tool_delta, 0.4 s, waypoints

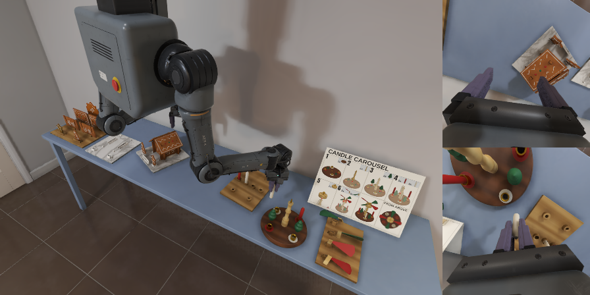R 279 839 824, -1 100 0, -100 -1 -8, 15. L -191 715 1149, 0 100 0, -96 0 29, 94. Base. Camera 1755, 2 59 80, 100 -4 0

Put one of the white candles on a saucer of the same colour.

R547478513501500506485 L500500500 B500500500
